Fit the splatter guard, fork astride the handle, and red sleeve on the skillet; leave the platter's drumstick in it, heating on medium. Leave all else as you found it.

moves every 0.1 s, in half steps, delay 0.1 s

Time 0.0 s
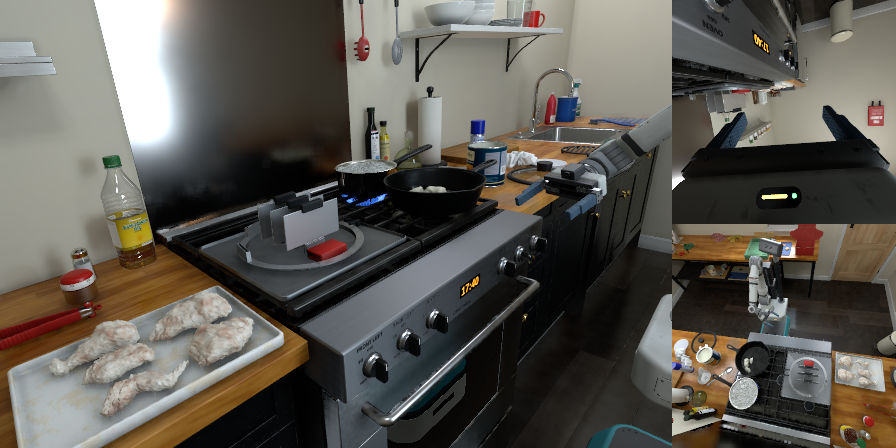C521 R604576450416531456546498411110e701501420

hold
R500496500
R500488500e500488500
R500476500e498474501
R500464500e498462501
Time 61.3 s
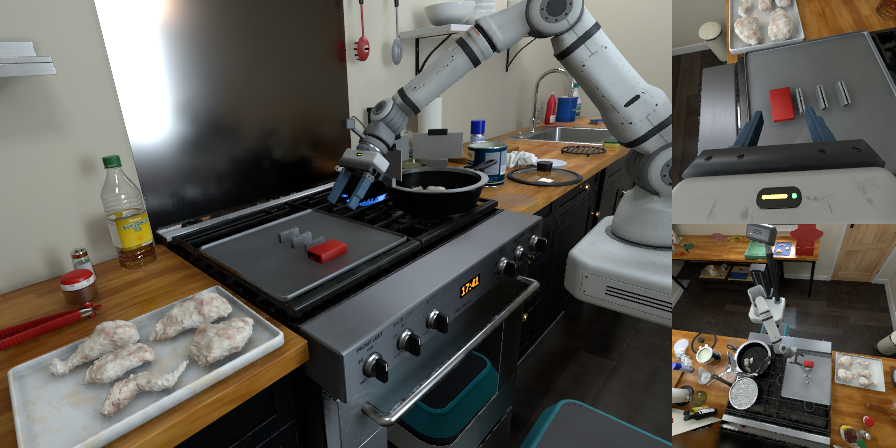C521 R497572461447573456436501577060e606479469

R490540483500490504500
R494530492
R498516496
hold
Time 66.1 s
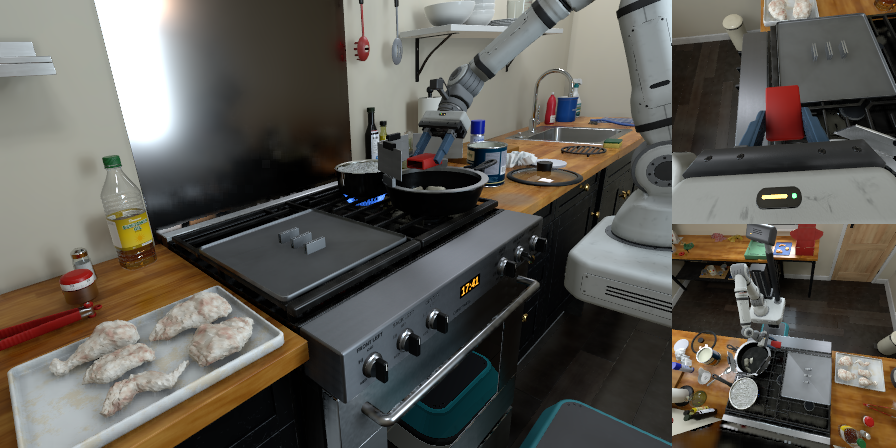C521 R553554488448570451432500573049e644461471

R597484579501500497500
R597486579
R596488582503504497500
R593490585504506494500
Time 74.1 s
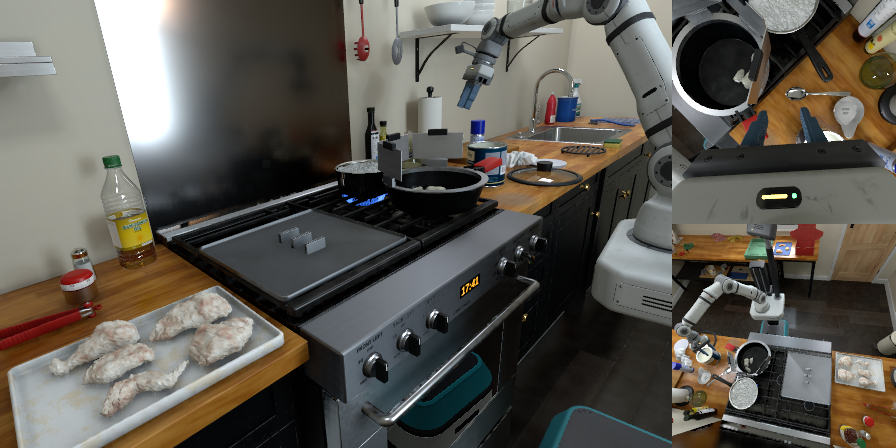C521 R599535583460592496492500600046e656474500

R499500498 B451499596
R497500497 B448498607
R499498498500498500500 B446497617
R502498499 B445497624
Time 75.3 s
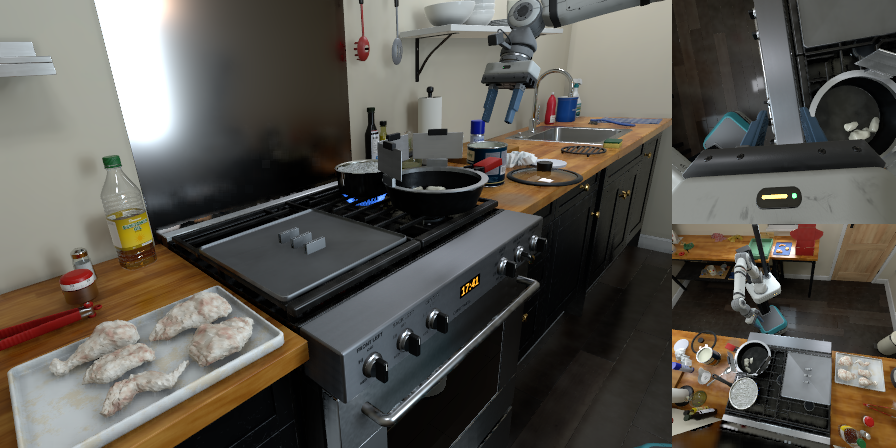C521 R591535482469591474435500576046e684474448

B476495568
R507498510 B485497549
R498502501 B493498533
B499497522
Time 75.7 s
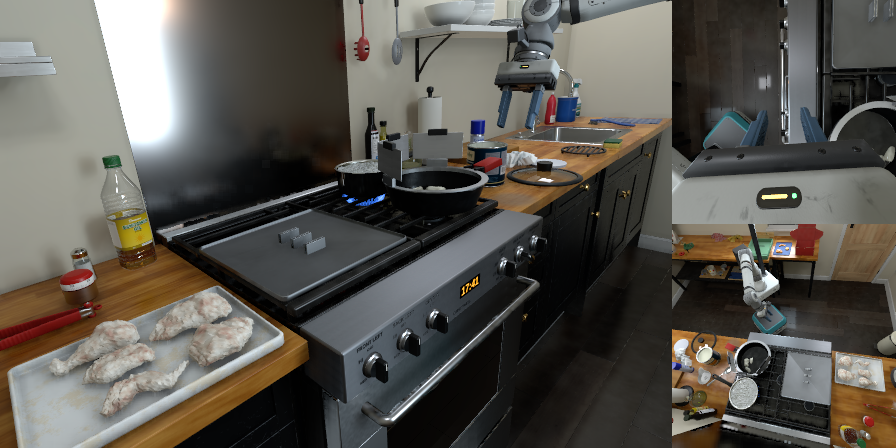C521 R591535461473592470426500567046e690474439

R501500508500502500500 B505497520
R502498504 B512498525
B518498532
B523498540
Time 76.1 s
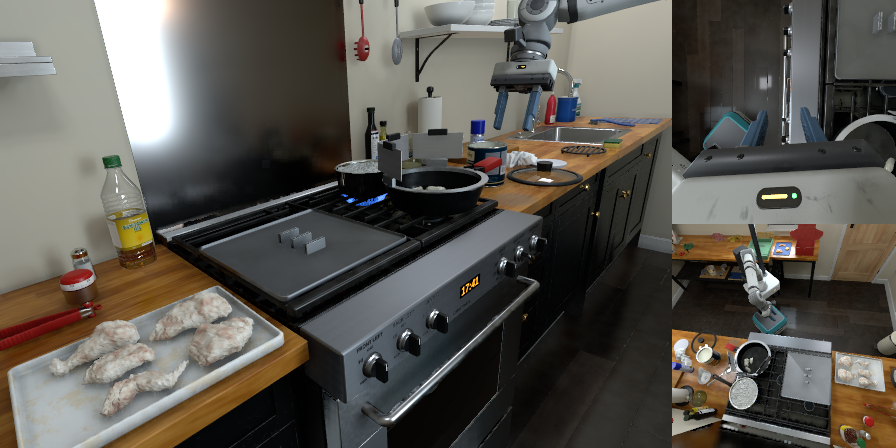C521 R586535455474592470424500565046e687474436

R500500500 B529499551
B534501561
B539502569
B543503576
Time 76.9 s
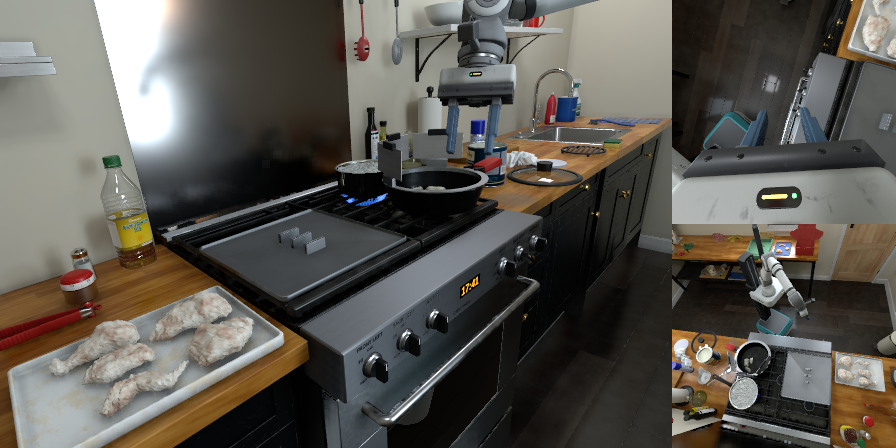C521 R549535402484592463409500541046e653474414

B554513574
B550511569
B550515561
B547518552
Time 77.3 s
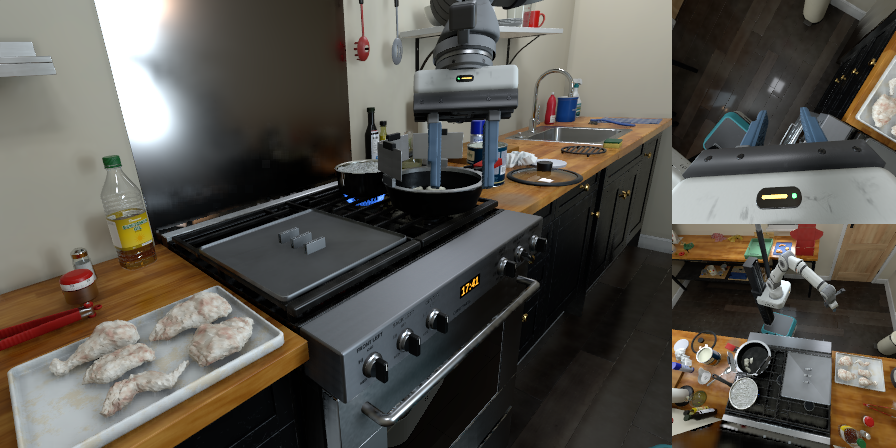C521 R533535356492592461402500520046e632474389

R500502496 B543518554
B539520552
B536523542
B532524538
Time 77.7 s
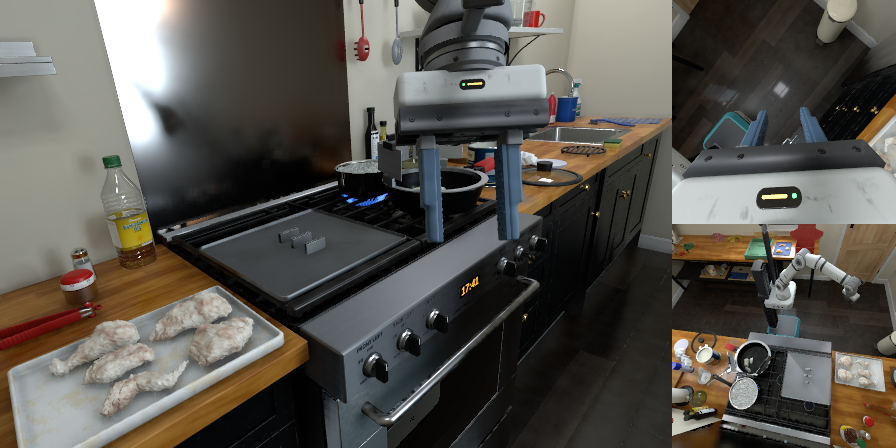C521 R525535318498592460400500503046e617474367

B528525534
B524527527
R500500500 B519528519
B513529510
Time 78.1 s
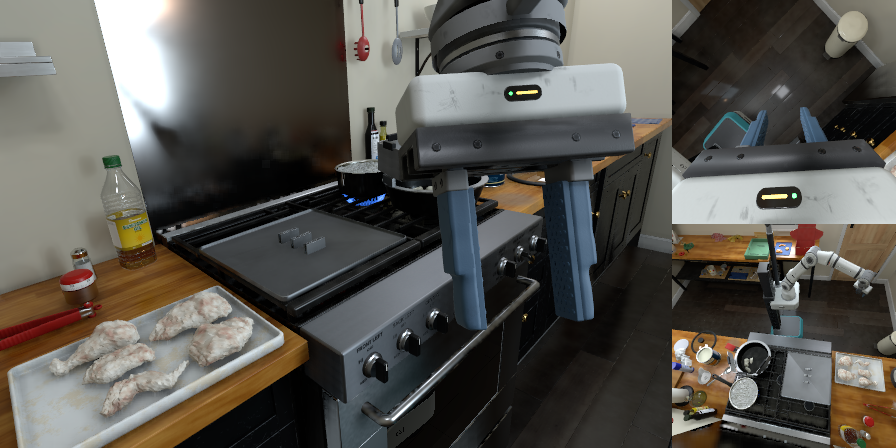C521 R524535293503592460400500492046e609474351

R500498504 B508530500
B505531492
B507531487
R500500500 B512531478
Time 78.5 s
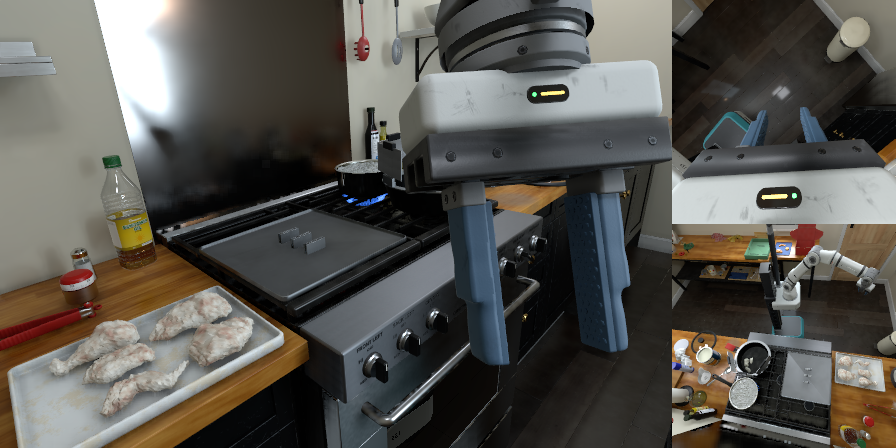C521 R524535288504592460400500490046e608474347

R497502499 B518530465
B525529448
R499500503 B531528430
R497500503 B536526414
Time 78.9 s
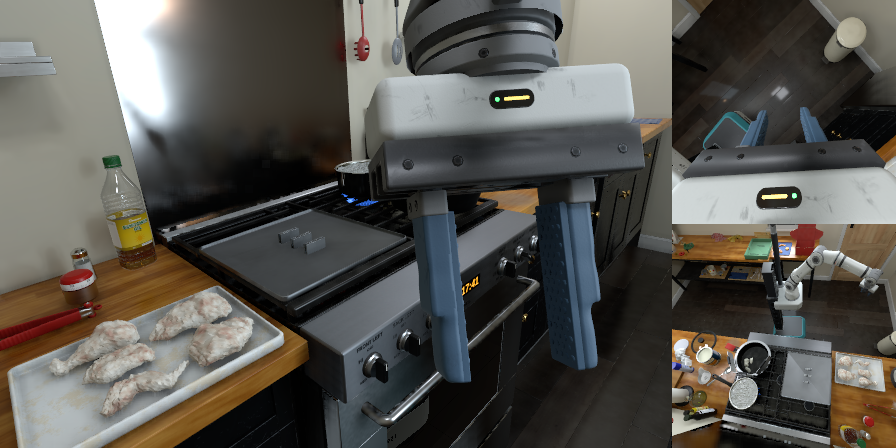C521 R517535286503592460400500492046e603474343

B540524402
B545521391
R498502501 B548518381
R496502502500502500500 B550516375
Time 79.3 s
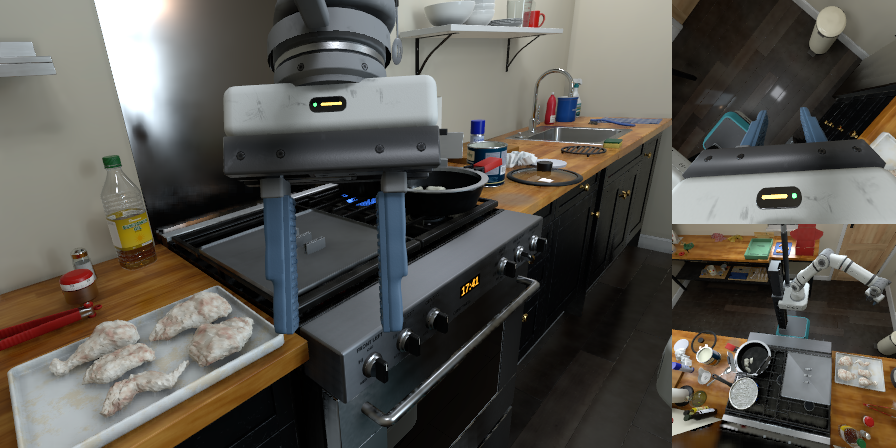C521 R499535295498592460400500504046e590474341

R498500501 B551513371
B552508369
B551504369
R499502503 B549501366
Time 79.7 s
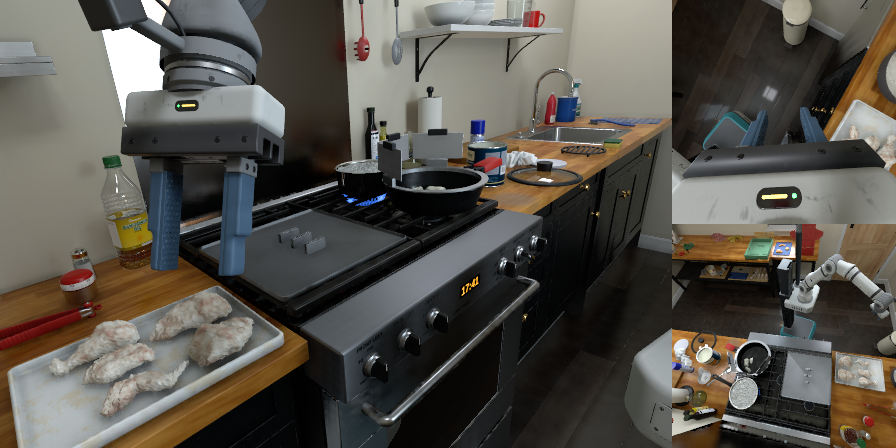C521 R469535318489592462404500528046e571474341

B549496370
B548491384
B544489395
R501498497 B539487408
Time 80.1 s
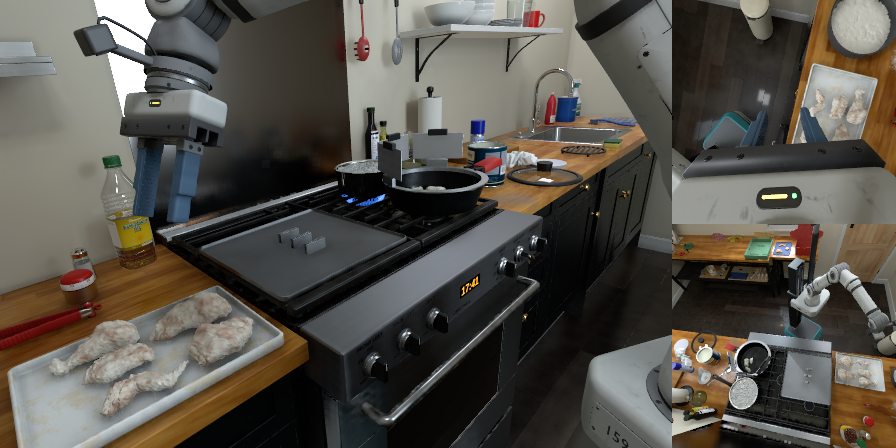C521 R448536355479592466415500553046e553474349

B537482437
R495504498 B532479461
B526479467
R506494495500498500500 B522476480
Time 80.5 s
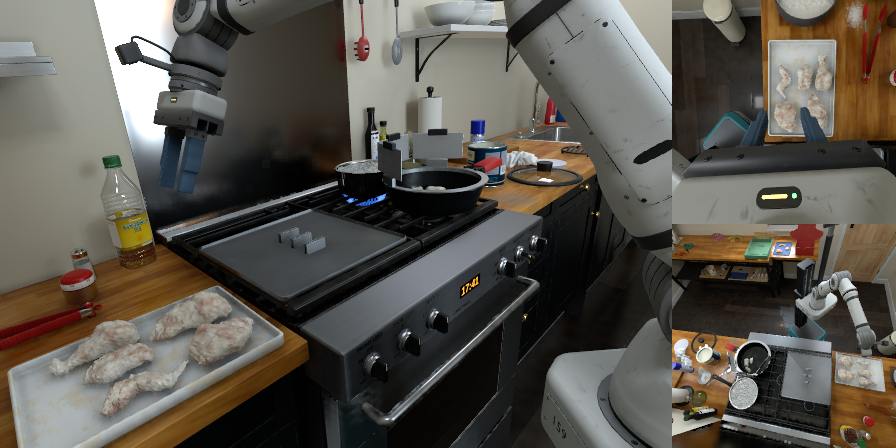C521 R441536385472592471428500570046e541474359

B516474492
B509474499
R503496497
hold
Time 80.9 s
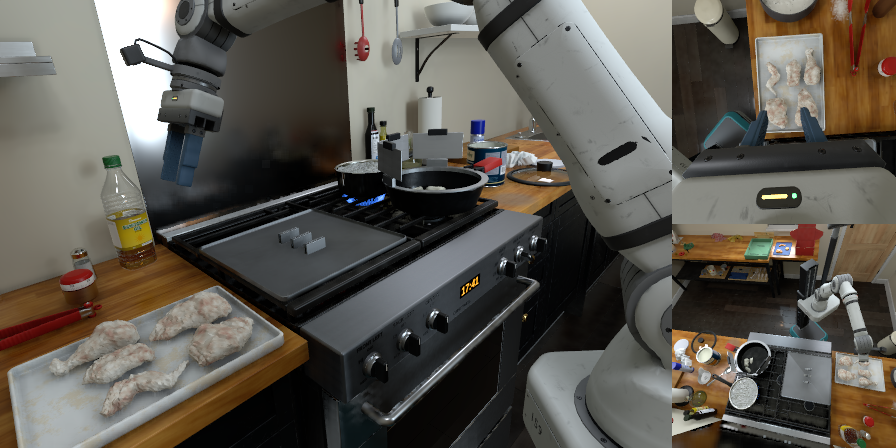C521 R438536392472592472431501572046e535474362

hold
hold
hold
hold
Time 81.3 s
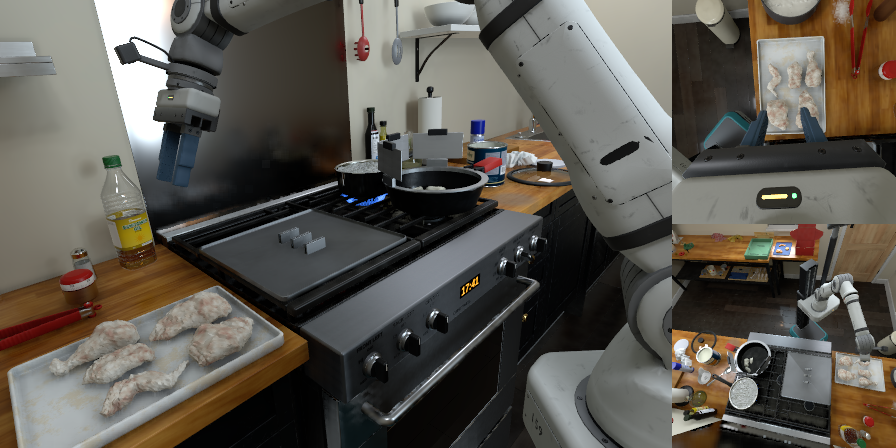C521 R437535390472592472430500572046e535474361

hold
hold
R488512497 B500500500
R470528496498500501500
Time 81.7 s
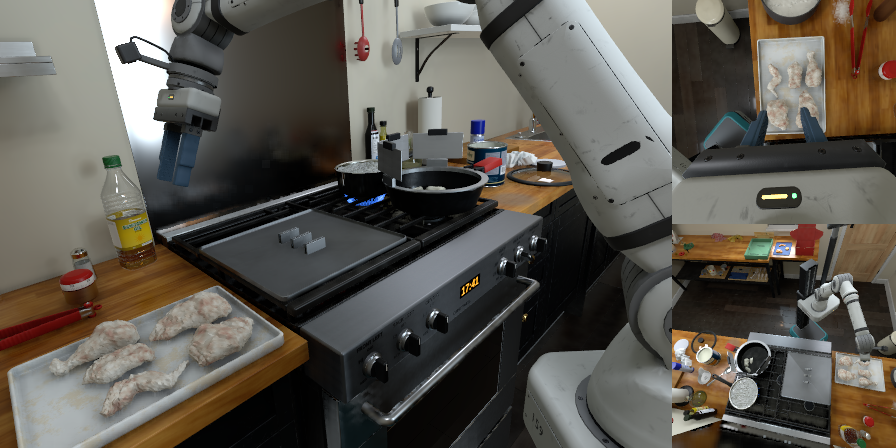C521 R437535390471592472430500572046e535474361

R445552494497500503500
R425568490495500504500
R413578487495500504500
R408584485496500506500
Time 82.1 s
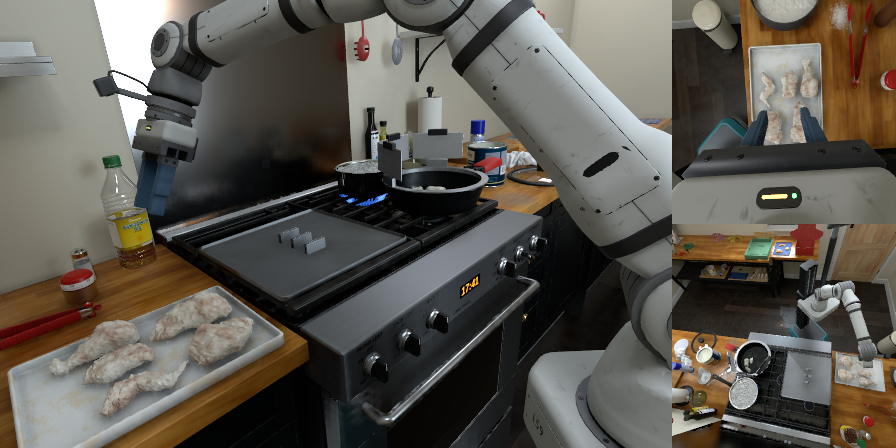C521 R425547389470590470430501572046e526481364

R407586487496500506500
R408586487496502506500
R409588488496502506500
R415588488496500506500
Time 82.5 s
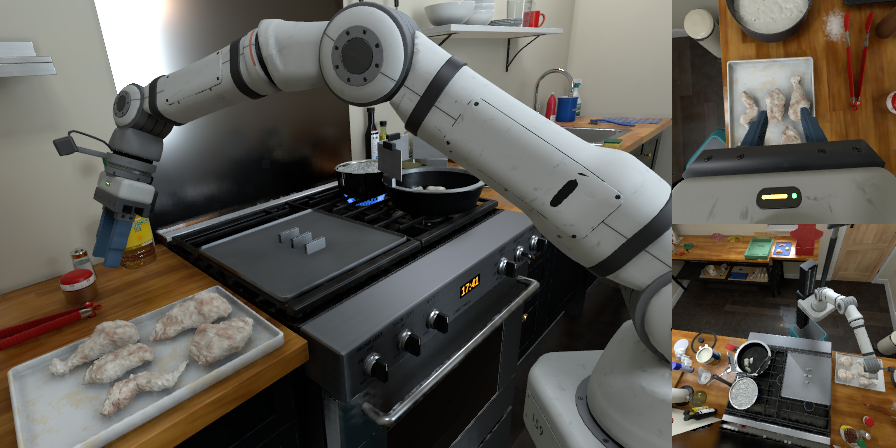C521 R405565386467588467431500572046e510498367

R434584490495500504500
R455580494
R479560496
R493540499
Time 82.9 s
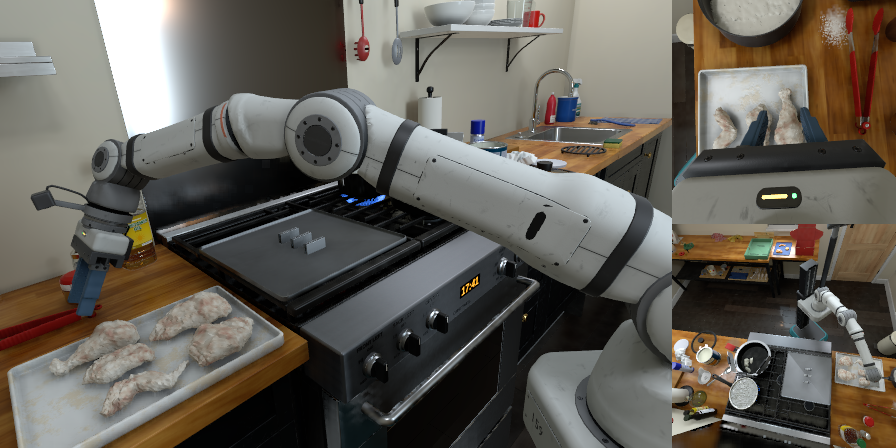C521 R392583384465587465430501572046e499518369

R501518502
hold
hold
hold
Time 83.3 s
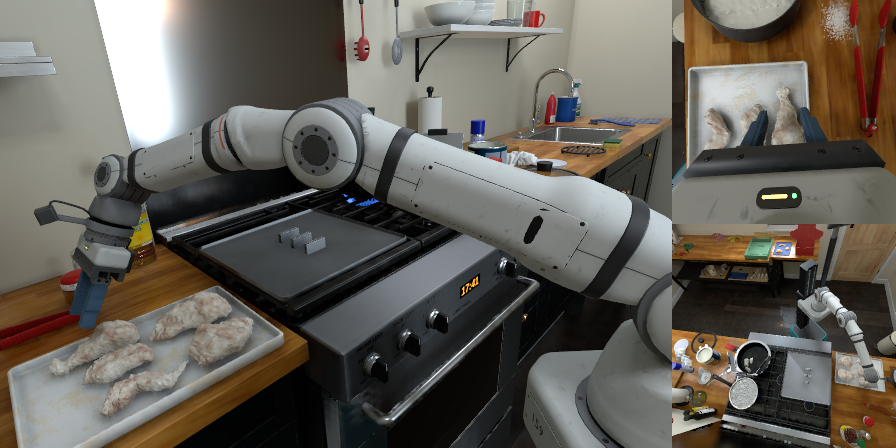C521 R392587384465587465431501572046e498520369

hold
R497512497501500502500
R492526493
R489542490
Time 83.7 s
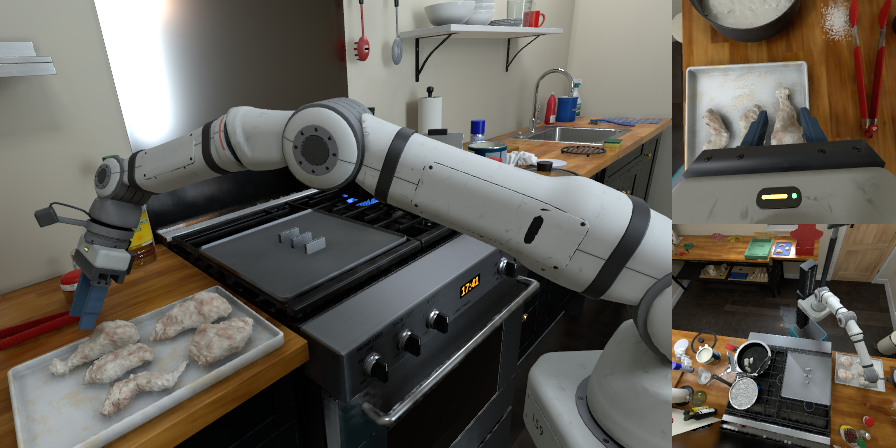C521 R392588384464587465431500572046e498520369

R488548492
R493546494
R498536496
R499530498
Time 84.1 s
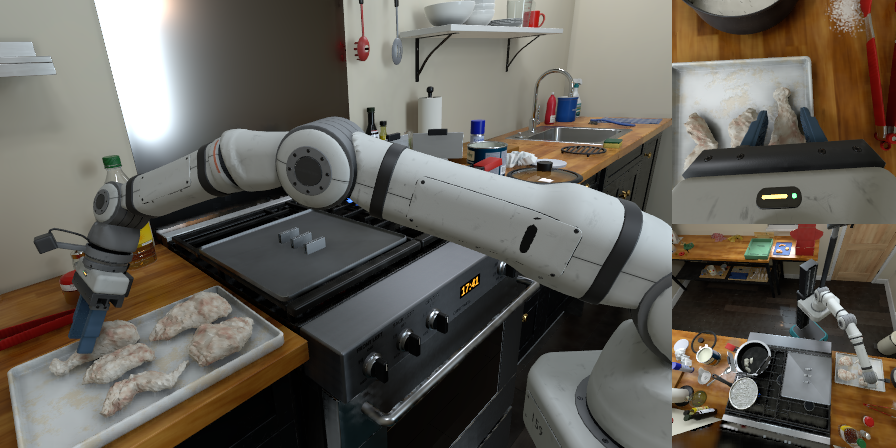C521 R390598382464587465430500572046e495526369

R500528500
R500524500
R503516501
R501508502
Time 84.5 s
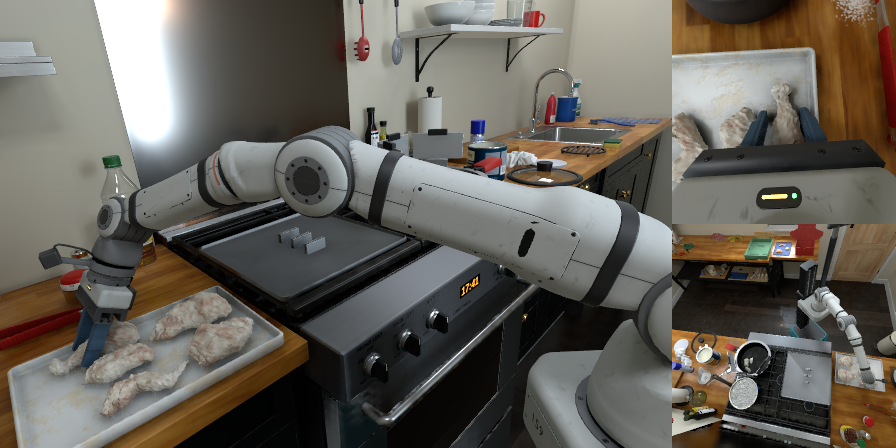C521 R390603382464587465431500572046e494529369

hold
hold
R500500500500500500497
hold
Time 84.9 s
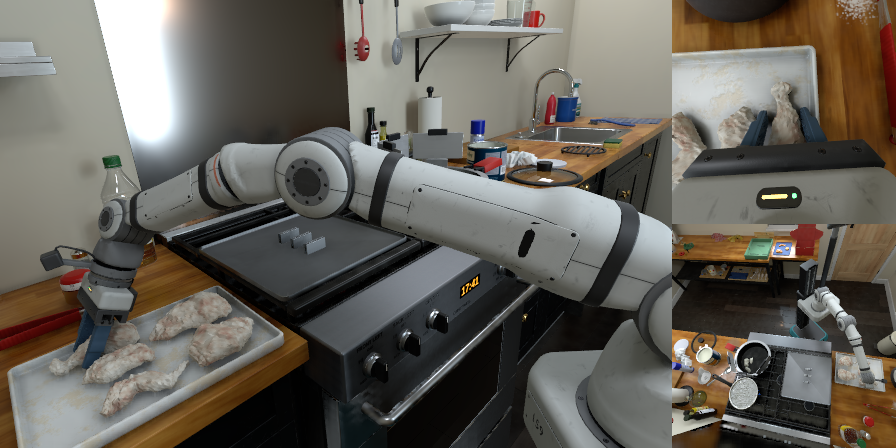C521 R390604382464587465431500572047e494529369

R500500500500500500496
R500500500500500500497
hold
R500500500501500502497
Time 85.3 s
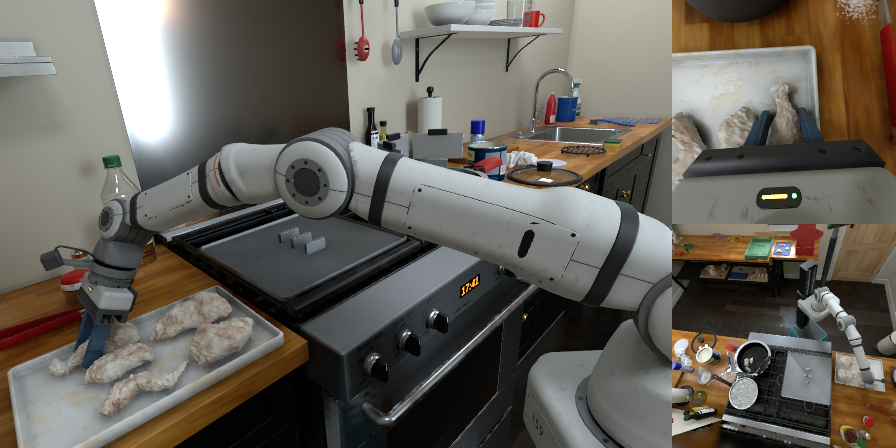C521 R390604382464587465430500572041e494529369

hold
R500500500500500500497
hold
R500500500500500500497
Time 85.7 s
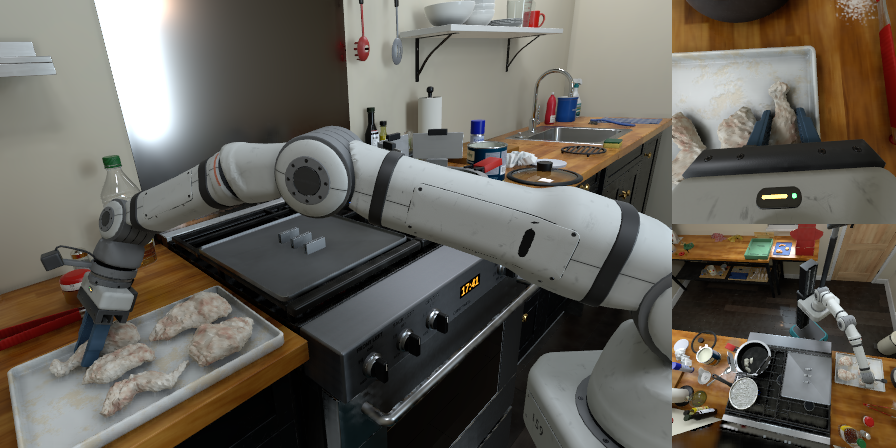C521 R390604382464586465430500572035e494529369

hold
R500500500500500500497
hold
R500502500500500500497
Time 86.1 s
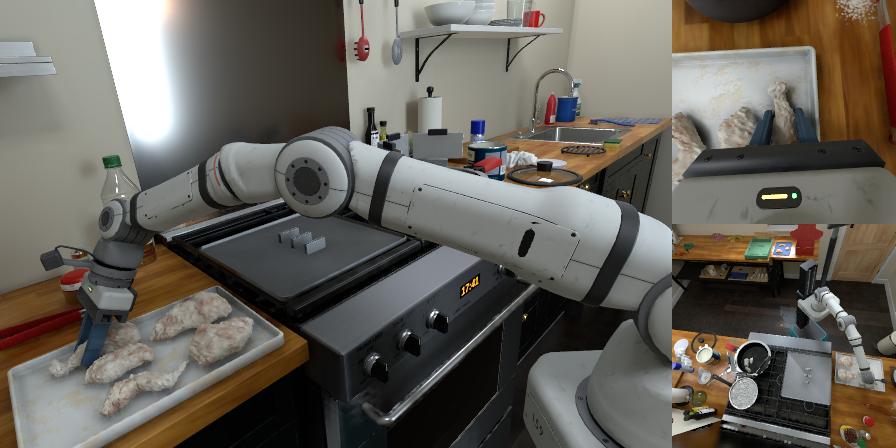C521 R390604382464586465430500572031e494529369

hold
hold
R500496500
R500488500
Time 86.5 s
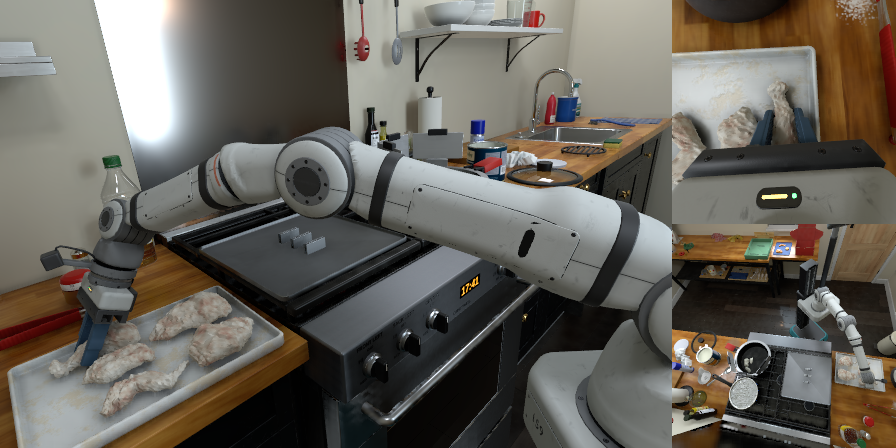C521 R390604382464586465430500572030e494529369

R500472500
R500456500500500500497
R502440499500500500496
R503430501500500500508
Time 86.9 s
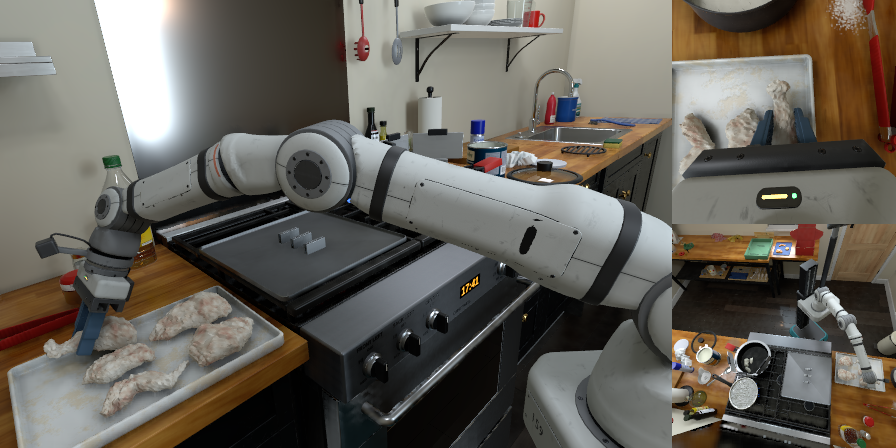C521 R390598382464586465430500572027e495527369

R503424501500500500497
R502428499
R500444500
R500464500
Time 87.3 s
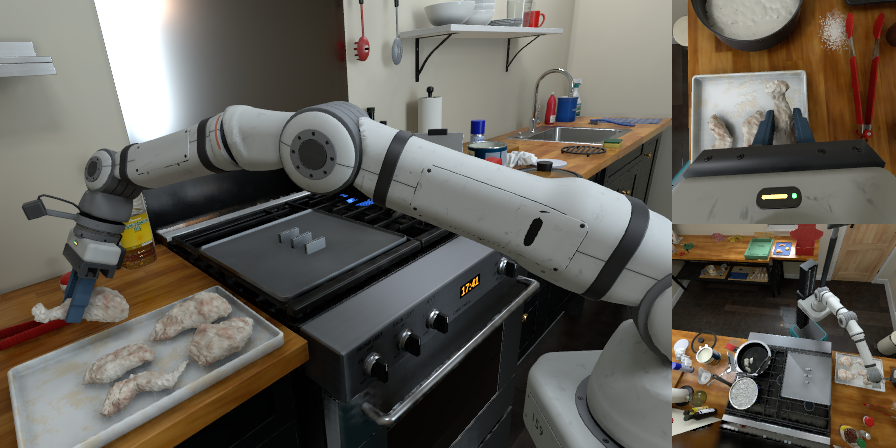C521 R390582382464586465431500572026e497521368

R500482500
R502492499
hold
hold
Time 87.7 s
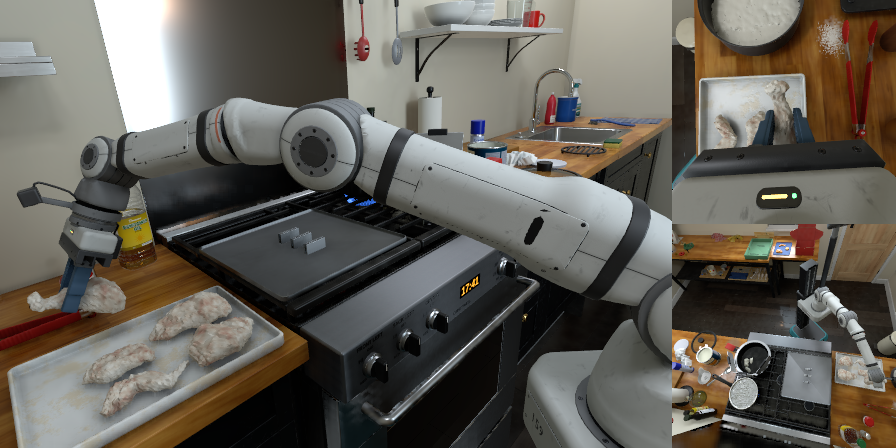C521 R390579382464586465430500572026e497521368

R513488509500502500500
R529476520500506500500
R553454535500512500500
R572440547502516499500
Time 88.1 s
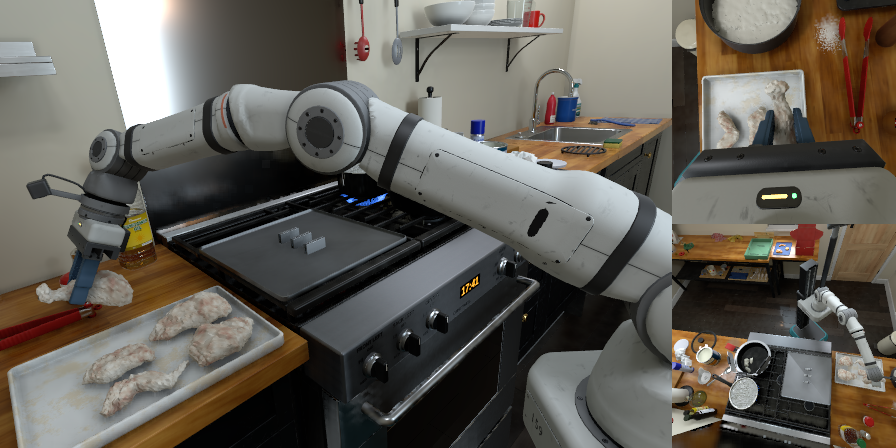C521 R394576385463586466433500574025e500516369

R584430554502518499500
R589428556499518498500
R590428558499518498500
R590428558500520500500
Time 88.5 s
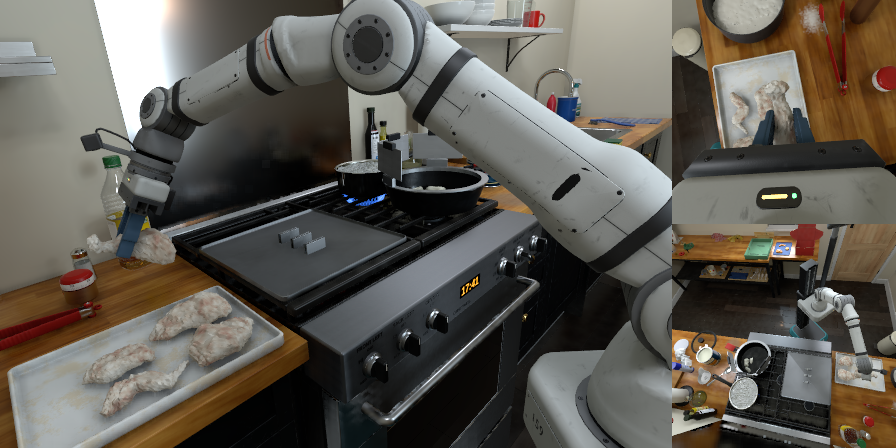C521 R409563395459586471442500581025e514495370

R593432559502520499500
R593438561501520497500
R597456564499522498500
R600472567499524498500
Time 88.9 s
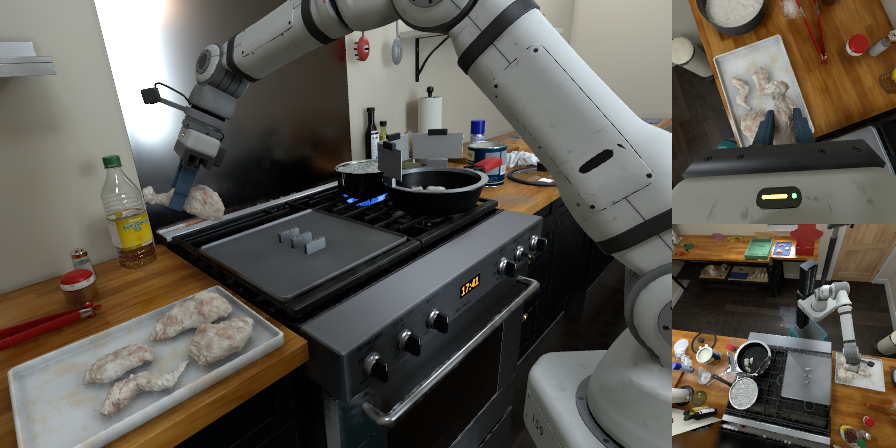C521 R431548409455587478456500590025e530481370

R606484569499526498500
R606490570501526497500
R609496571501526497500
R609496571502528499500
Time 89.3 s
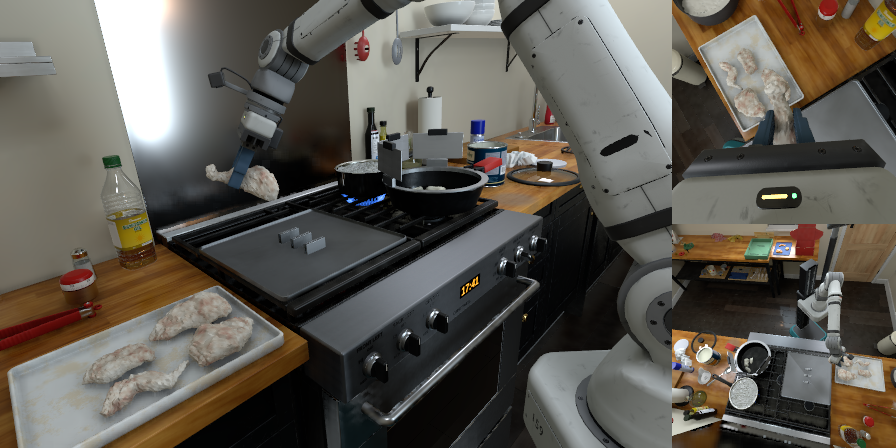C521 R453545424452587487474500597025e545472369

R609496571500528500500
R609494571499528498500
R609496571499528498500
R609496571501528497500
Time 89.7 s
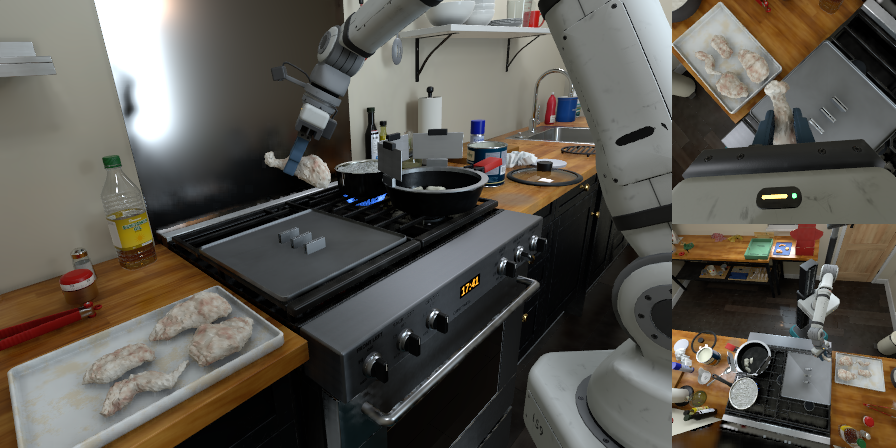C521 R477544439450587497495501600025e557467369

R609496571501526497500
R609494571502526499500
R612496572500528500500
R611496571499528498500
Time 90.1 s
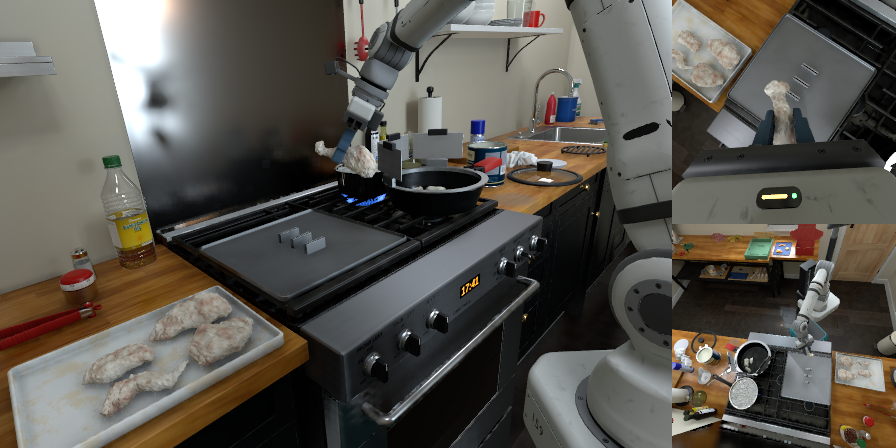C521 R500544455451587507515500599025e566466370

R611496571501528497500
R609496571501528497500
R608496574499528498500
R603498578499526498500
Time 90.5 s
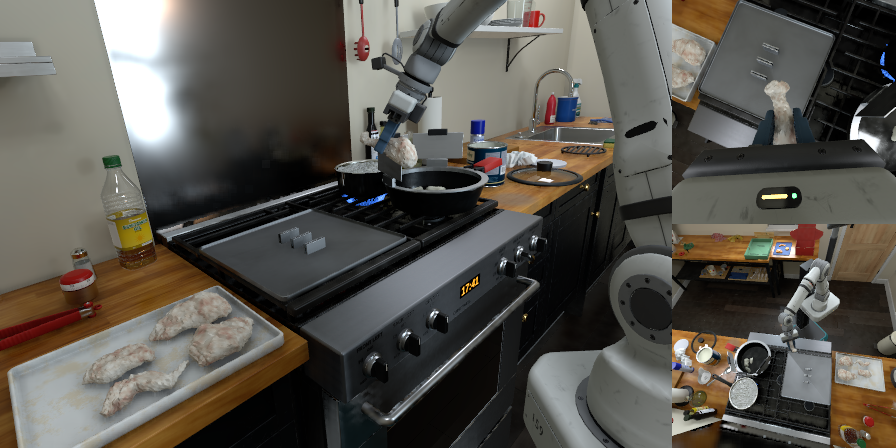C521 R524543470454587517535500594025e573466373

R590502587502526499500
R575502598502526499500
R561506611499526498500
R552510619499524498500
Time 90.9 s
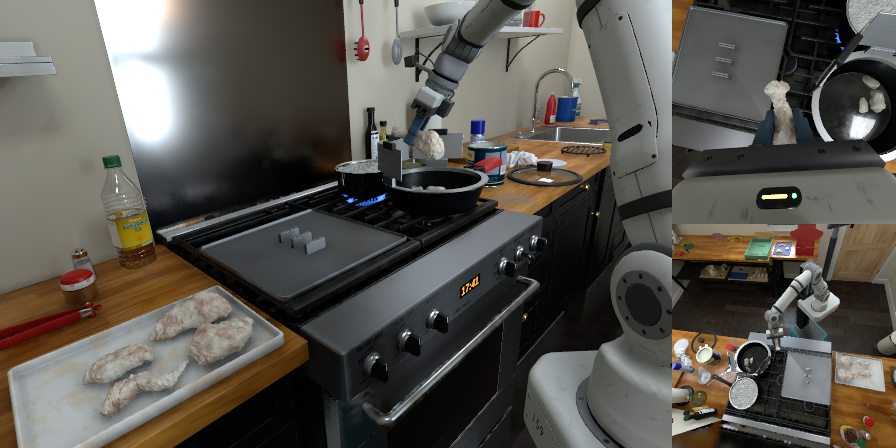C521 R542543490458587525552500585025e577470383

R546510622502524499500
R545510618502524499500
R541520606502522499500
R533536593502518499500
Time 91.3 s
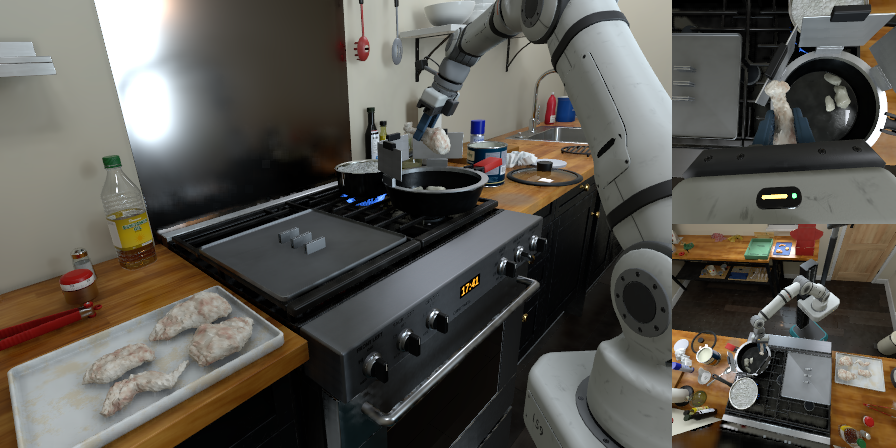C521 R552546515464588531566500575025e579484402

R523554571502510499500
R514568551
R508574538501502502500
R504572529
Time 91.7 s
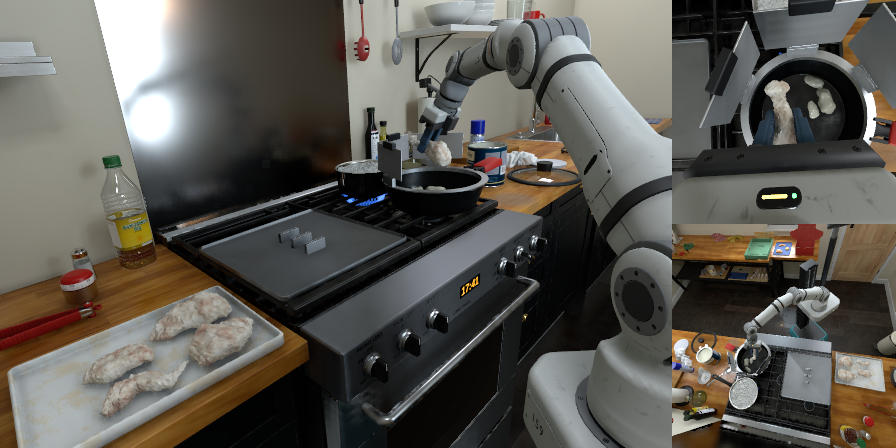C521 R557558529466588534571500571025e580500416

R503554521
R501536513
R501516506
hold
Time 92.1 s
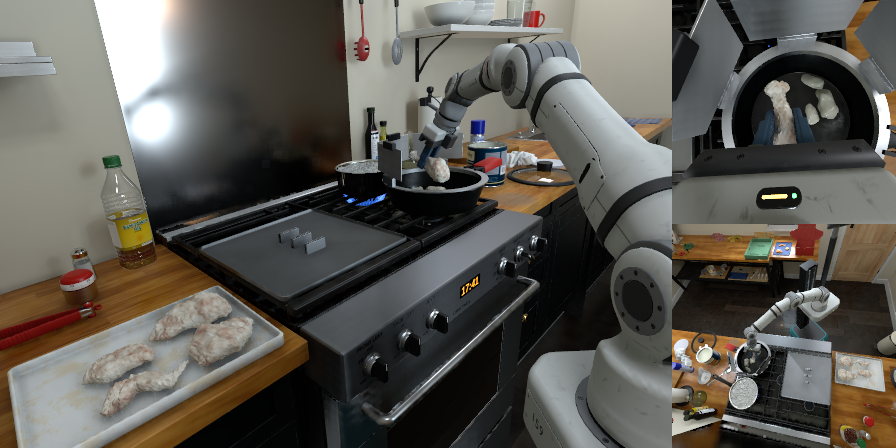C521 R557569533466588534571500570025e581508421

hold
hold
hold
hold
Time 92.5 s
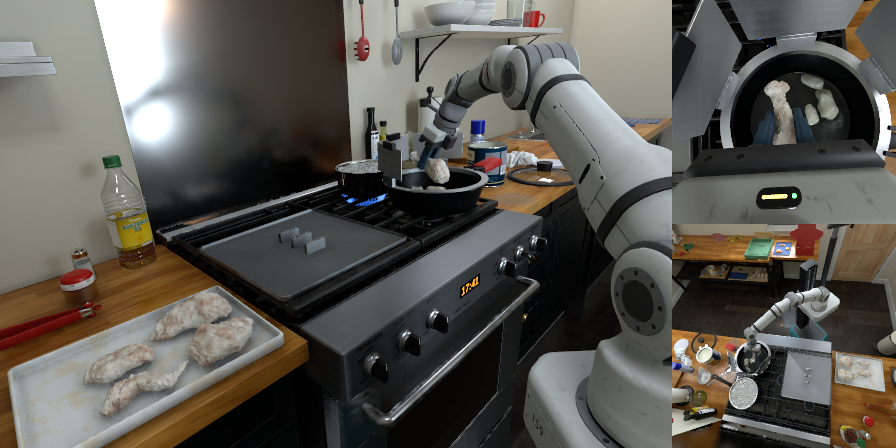C521 R557569533466587534571500570025e581508421

R497510499
R494526501
R490544502499500498500
R487554501
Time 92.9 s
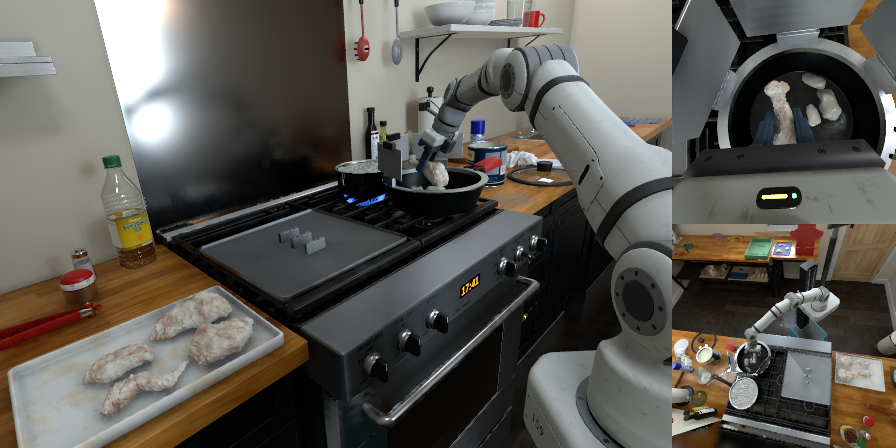C521 R556573534466588534571500570025e581509421

R486554504
R487548506502500499500
R489538509
R489530509
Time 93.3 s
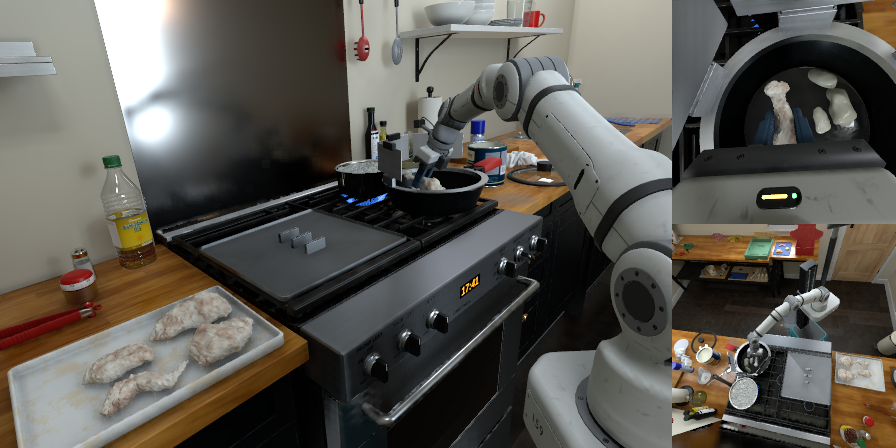C521 R554584535467588535571499570025e579513423

R491530509
R493528508
R494528505
R494526505
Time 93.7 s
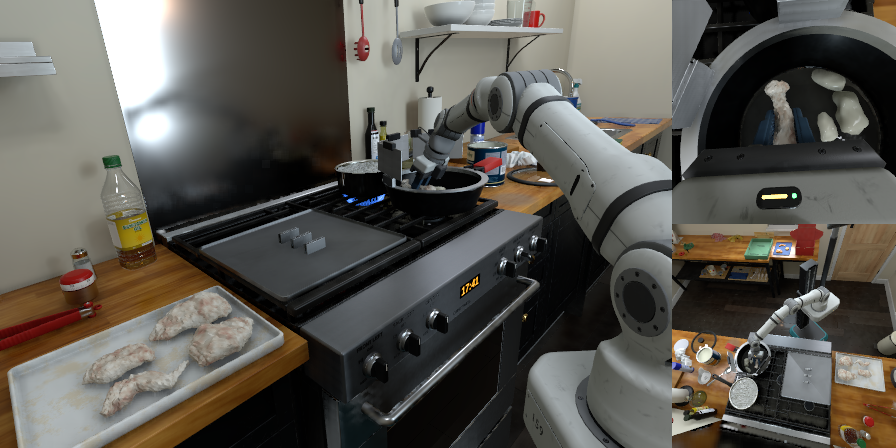C521 R552590537467588535571499570025e578518426

R495524504
R497518503500500500519
hold
hold
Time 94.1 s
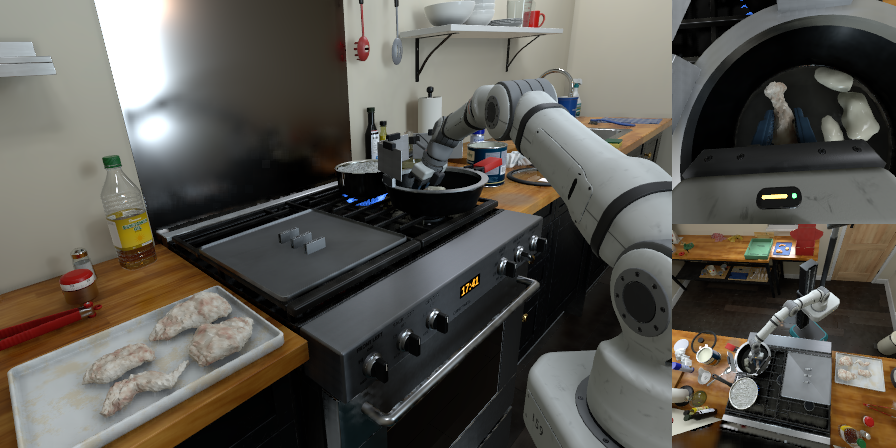C521 R551595537467588535571499570033e577521427

hold
hold
hold
R500500500
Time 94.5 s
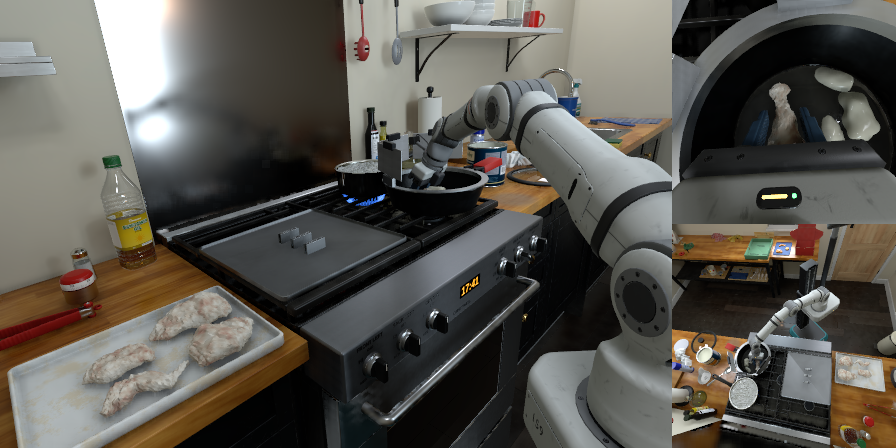C521 R551595537467588535571499570044e577521427

hold
hold
R505480496
R508456490
